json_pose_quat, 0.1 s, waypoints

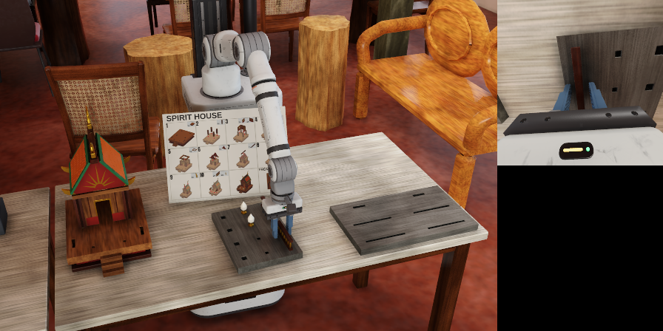R 704 43 39, 1 0 -100, 9 -100 0, 34. Base. Camera 1997 -365 1105, -83 20 -52, 24 97 -2
{"arm": {"position": [0.704, 0.043, 0.039], "rotation": [0.002, 0.999, 0.046, 0.006], "gripper": 0.034}, "base": [0.000, 0.000, 0.000]}

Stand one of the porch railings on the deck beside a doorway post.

{"arm": {"position": [0.703, 0.043, 0.038], "rotation": [0.001, 0.999, 0.042, 0.002], "gripper": 0.000}, "base": [0.000, 0.000, -0.001]}
